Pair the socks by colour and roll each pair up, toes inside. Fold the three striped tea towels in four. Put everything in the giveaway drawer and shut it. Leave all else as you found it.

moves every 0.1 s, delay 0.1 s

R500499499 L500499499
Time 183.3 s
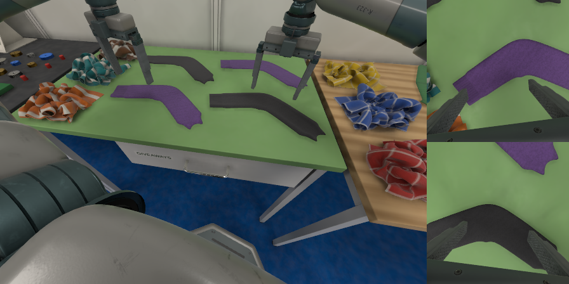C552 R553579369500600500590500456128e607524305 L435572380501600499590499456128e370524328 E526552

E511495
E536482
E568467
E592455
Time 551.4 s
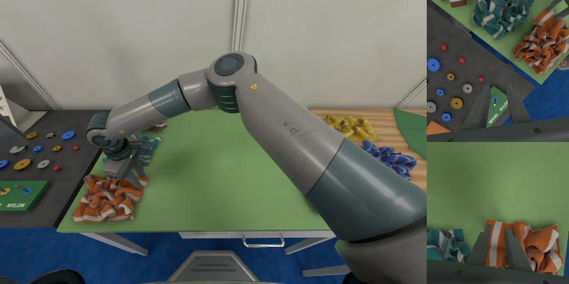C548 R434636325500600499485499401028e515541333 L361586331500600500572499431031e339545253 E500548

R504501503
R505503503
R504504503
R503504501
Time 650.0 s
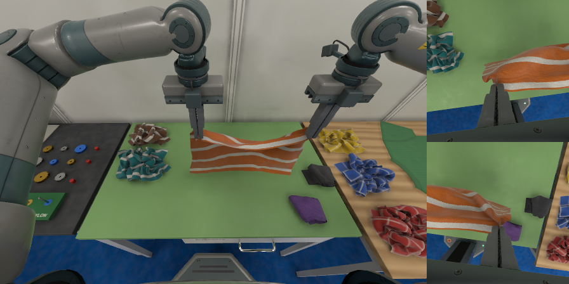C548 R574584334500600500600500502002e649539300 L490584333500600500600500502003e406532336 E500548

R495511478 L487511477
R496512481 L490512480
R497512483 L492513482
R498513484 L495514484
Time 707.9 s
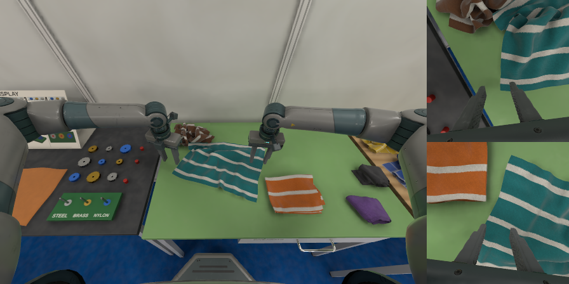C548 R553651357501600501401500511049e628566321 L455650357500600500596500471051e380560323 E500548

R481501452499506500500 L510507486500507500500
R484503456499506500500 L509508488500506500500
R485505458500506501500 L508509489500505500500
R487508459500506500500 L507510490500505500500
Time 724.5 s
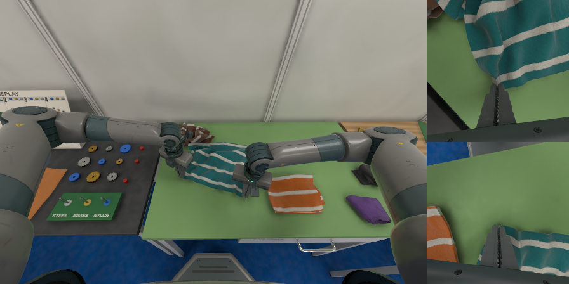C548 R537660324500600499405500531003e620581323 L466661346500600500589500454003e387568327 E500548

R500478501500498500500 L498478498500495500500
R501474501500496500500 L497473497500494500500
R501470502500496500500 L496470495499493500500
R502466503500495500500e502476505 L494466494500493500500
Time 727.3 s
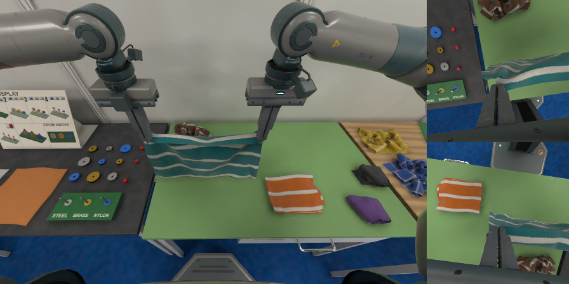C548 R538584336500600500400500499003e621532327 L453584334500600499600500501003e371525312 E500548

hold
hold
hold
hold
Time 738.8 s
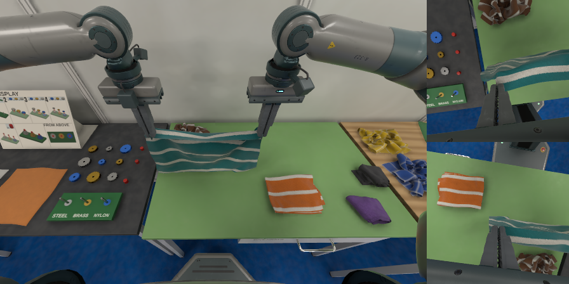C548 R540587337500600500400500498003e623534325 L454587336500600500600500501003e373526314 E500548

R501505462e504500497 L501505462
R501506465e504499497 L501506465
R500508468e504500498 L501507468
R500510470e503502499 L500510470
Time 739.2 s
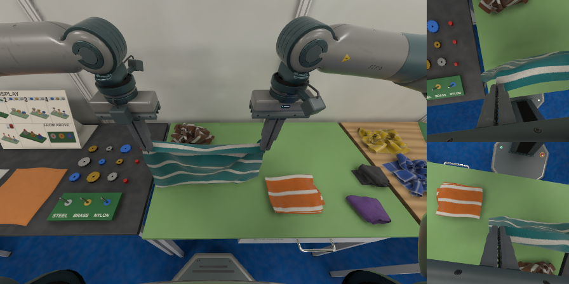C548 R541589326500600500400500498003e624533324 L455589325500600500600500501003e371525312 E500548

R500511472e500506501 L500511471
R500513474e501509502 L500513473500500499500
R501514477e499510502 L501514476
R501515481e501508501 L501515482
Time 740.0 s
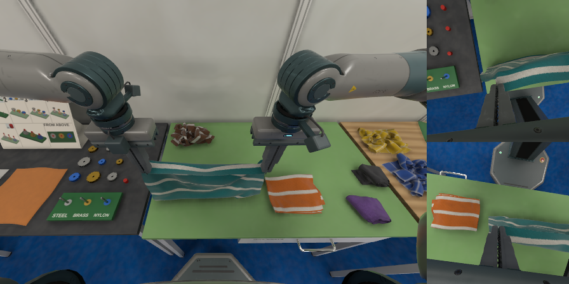C548 R541598316500600499400500498003e624537325 L455598314500600500600499501003e370529312 E500548

R500512519 L500512519
R500512524 L500512524
R500512526 L500512526
R500512527 L500511527
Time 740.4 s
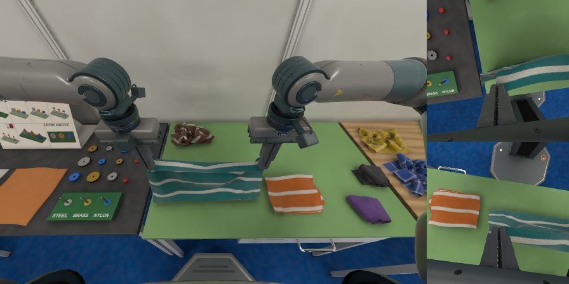C548 R540602323500600499400500498003e625541325 L455602321501600500600499502003e370533313 E500548

R500511527 L500511527
R500510528 L500510529e504506505
R500510529 L500510529
R500511530 L500510530
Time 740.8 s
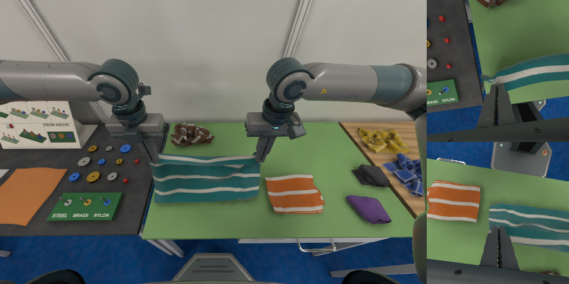C548 R540606331500600499400500498003e625544326 L455606329501600500600499501003e371535314 E500548

R500512529 L500512529
R500514529 L499514528
R500517528 L499517527
R500520527 L499520527
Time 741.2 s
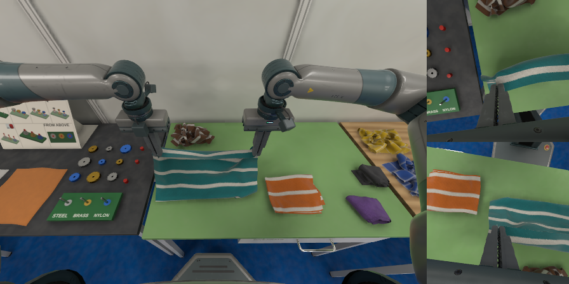C548 R540611341500600499400500498003e623549327 L454611340501600500600499502003e372539316 E500548

R500523526 L500523526
R500525526 L500525526
R500527525 L500527525
R500527525 L500527525
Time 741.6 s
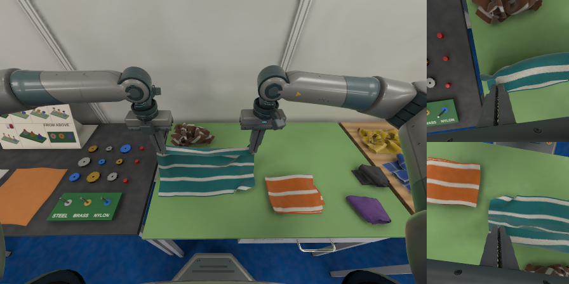C548 R540619350500600499400500498003e622554328 L454619348501600500600499501003e374544319 E500548

R500527524e493512504 L500527525
R500525524e493511504 L500525524
R501525524 L500525524
R500524524 L500523524e511511509
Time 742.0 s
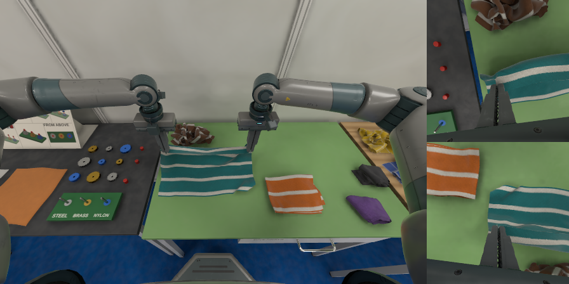C548 R540627358500600499400500498003e619557329 L454627357501600500600499502003e377549321 E500548

R500524523 L500524523
R500523523 L500523523
R500524522 L500523522
R500523522 L500523522
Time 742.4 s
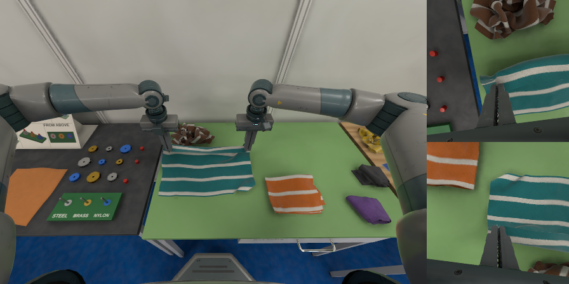C548 R540634365500600499400500498003e617560330 L454634363501600500600499502003e379551323 E500548

R500521520 L500521520
R500515514 L500515514
R501508508 L500508507
hold
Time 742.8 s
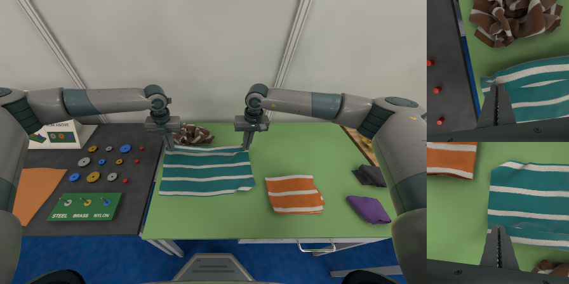C548 R540641371500600499400500498003e614564331 L454641369501600500600499502003e382556325 E500548

L500500500
R500499499
hold
L500499499
hold
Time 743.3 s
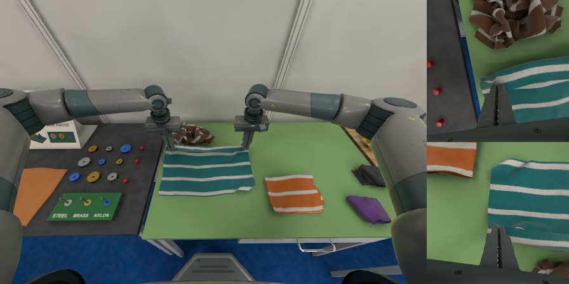C548 R540641371500600499400500498003e614565331 L454642370501600500600499502003e383556325 E500548

R500499495 L500499495500500501500
R500500489 L500499488
R500501483 L500501482
R500503479 L500502478
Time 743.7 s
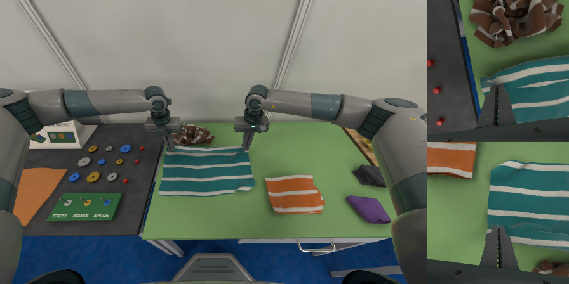C548 R540642369500600499400500498003e615565330 L454642367500600500600500501003e382556324 E500548

R499503477501500500500 L500503476
R499504476 L500504475
R499505475 L500505474499500500500e495502496
R500506474 L500506473e495502496
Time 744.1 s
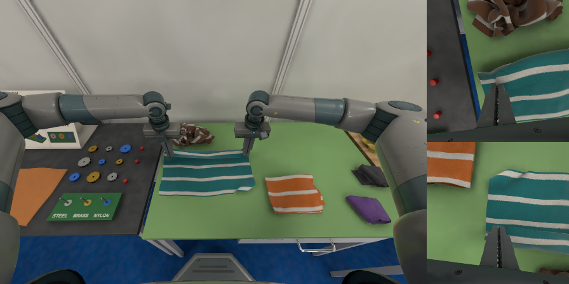C548 R539643362500600500400500498003e617566329 L454643360500600500600500502003e379557323 E500548

R500507473 L499507472e494504495
R500508471 L499509471e494505495
R499509470 L500510470
R499511470 L500511470
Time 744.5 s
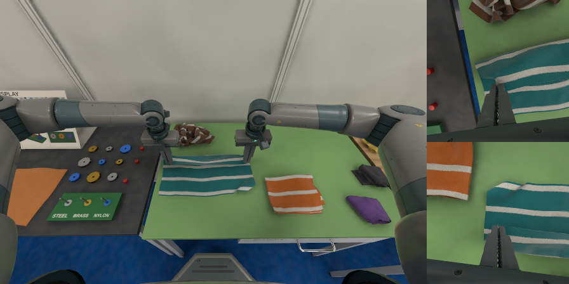C548 R539646354500600501400500498003e620568327 L454646351500600500600500502003e377558321 E500548

R500511471 L500512471
R500511473 L500512472
R500511474 L500512474
R500512475 L500512474
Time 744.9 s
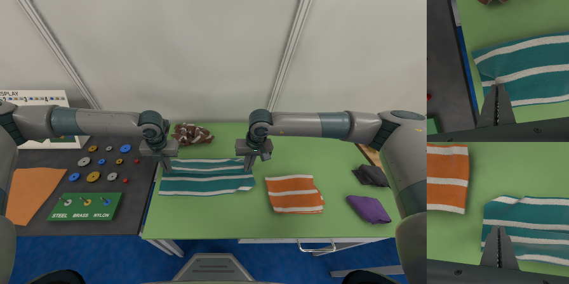C548 R539649345500600500400500498003e621571326 L453650343500600500600500502003e375561319 E500548

R500512476e503508496 L500513475
R500512477e502507497 L500513475
R500512477 L500513476
R500512478 L500513478
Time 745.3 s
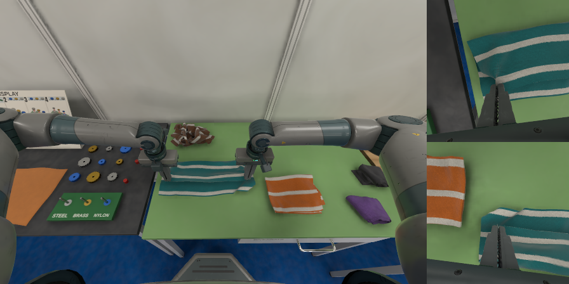C548 R539653338500600500400500498003e622574324 L453654335500600500600500502003e374564317 E500548

R500512480 L500512480
R500511484 L500512483
R500511486 L500511485
R500511488 L500511488
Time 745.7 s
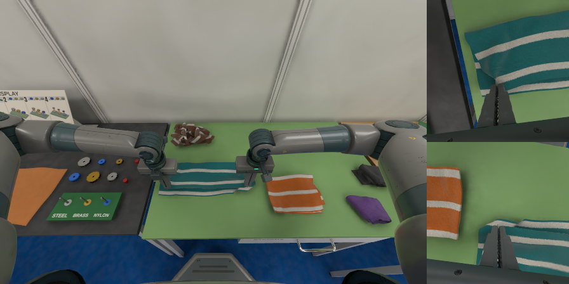C548 R539657332500600500400500498003e623577323 L453658330500600500600500502003e373568316 E500548

R500510490 L500510489
R500510491 L500509491
R500509493 L500508493e501503500
R500509494 L500508494
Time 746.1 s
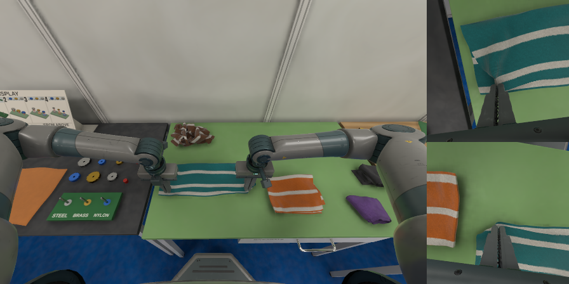C548 R539661330500600500400500498003e623580322 L453662327499600499600501502003e373570316 E500548

R500507496 L501506496
hold
hold
L500500499
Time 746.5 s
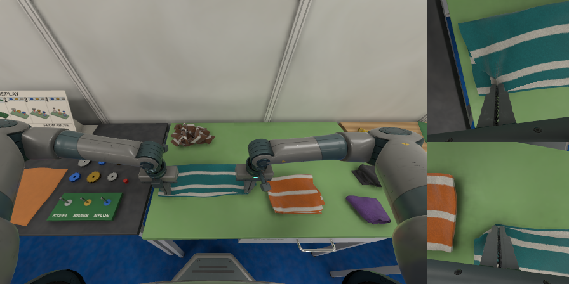C548 R539663329500600500400500498003e622581322 L454664326499600500600501502003e374571316 E500548

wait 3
R501497496 L500497497
R501495494 L499495495
R501494493500501501500 L499494494
R501495493 L499495494501500499500
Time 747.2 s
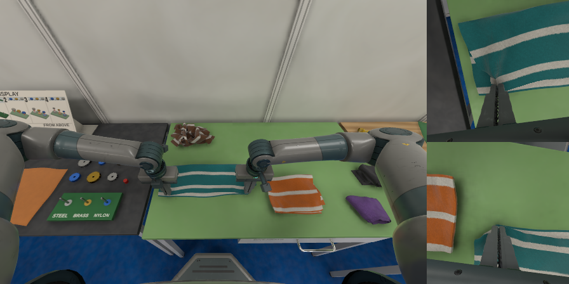C548 R539662328500600500400500498003e623581322 L453663325500600500600500502003e373571315 E500548

R501498494 L500498495
R501500495 L500500496
R500503496 L501503496500500500500
R500505497 L500504497
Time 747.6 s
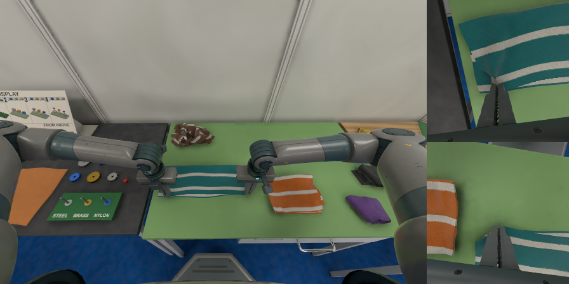C548 R540662327499600500400499499003e624581321 L453663324500600500600500502003e372571315 E500548

L500504498
L500502499
R500501499
R500500499
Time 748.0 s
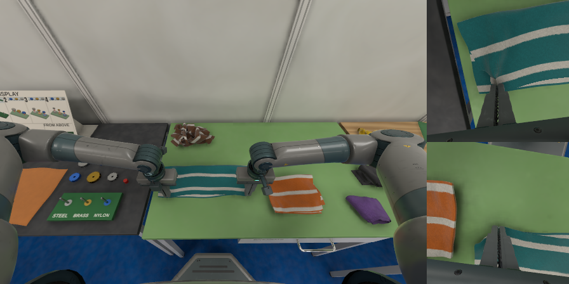C548 R540663326499600500400499499003e624582321 L453664324500600500600500502003e372572315 E500548

hold
hold
R505499499500500500510 L496499499500500500510
R509500499500500499523 L492499499500500500523
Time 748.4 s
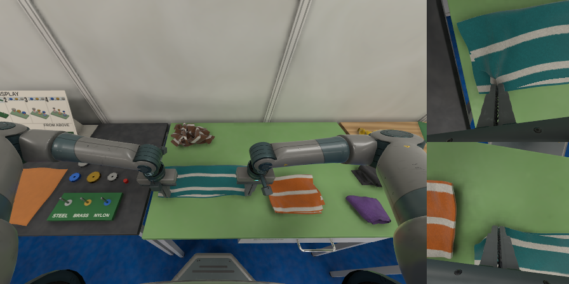C548 R540663326499600500400499499004e624582321 L453664324500600500600500502013e372572315 E500548

R511500499 L489499498
R511500499500499499513 L489499498500500500513
R510500500 L490499499
R509499500500500500513 L492499500500500500513
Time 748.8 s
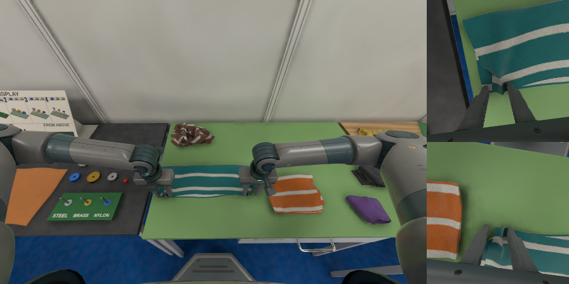C548 R543664326500600500400500498039e626582319 L450664323500600500600500502039e369571312 E500548

R507499500500500500500 L493499500
R505499499500500500504 L495499499500499501504
R503497499 L497498499
R502495499500500500504e501494502 L499495499501500500504
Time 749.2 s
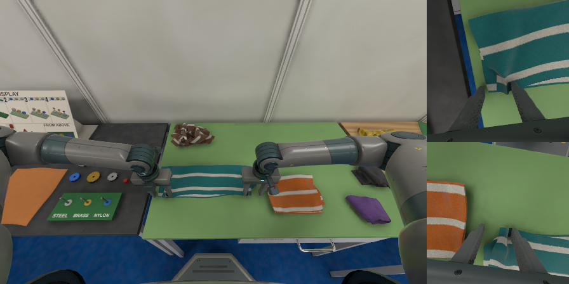C548 R545664326500600500400500498056e628581318 L448664324500600500600500502056e368571311 E500548

R501491499 L500492499501500500500
R500489499500500500507 L500489499500500500507
R498486501 L503487499500500500500
R496485504500500500506 L506485500500500500506
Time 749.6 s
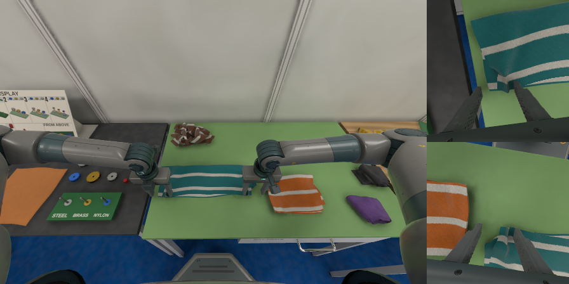C548 R545661326500600500400500498067e628579318 L448661324500600500600500502067e368569311 E500548

R492483508 L512483500e509490511
R488481512500500500507 L516481501500500500507
R484478516 L521479502
R483478518 L524479502
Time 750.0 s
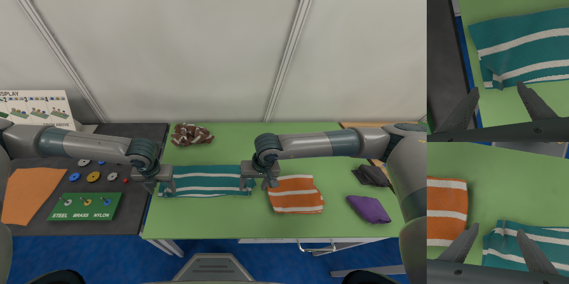C548 R542655330500600500400500498080e625576322 L452655324500600500600500502080e371566314 E500548

R486483514 L519483501
hold
hold
hold
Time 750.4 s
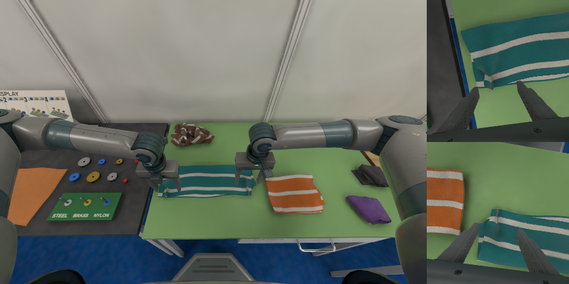C548 R538651333500600500400500498080e622573325 L457651324500600500600500502080e374565318 E500548

hold
hold
R492500516 L510499500
R484500532500500500503 L518500500500500500503
R478500545 L525500501
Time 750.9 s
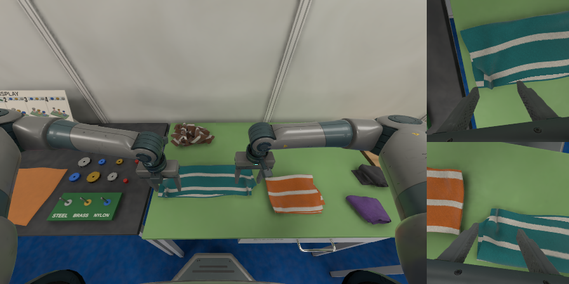C548 R537651336500600500400500498080e620573326 L458651325500600500600500502081e377565320 E500548

R475500548e470496519 L527501501
R474500544 L528501501
R473499539 L528502500
R473499530 L527502499e527505516
